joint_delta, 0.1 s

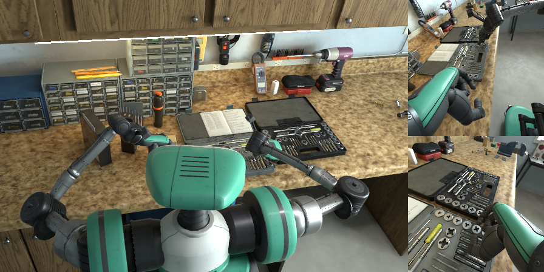R joints 54 78 -48 125 38 -100 133, 484 -396 47, 43 2 -90, 6 -100 0, 12, tips 17 28 106, 17 66 108, 7 44 74, -10 40 66, -21 39 59. L joints 69 36 -45 111 95 -82 16, 398 -3 142, -40 -23 -89, -51 86 0, 12, tips 18 -28 106, 17 -66 108, 6 -44 74, -10 -40 66, -21 -39 59. Torso joints 237. Base. Camera -484 171 1070, 71 -24 -66, -25 -97 8

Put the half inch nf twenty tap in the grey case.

R505535517516531505491519t498486505i498515504m500500499r500500500l500500500 L500500500501500500501501i500500500m500500499r500500499l500500500 B500500500
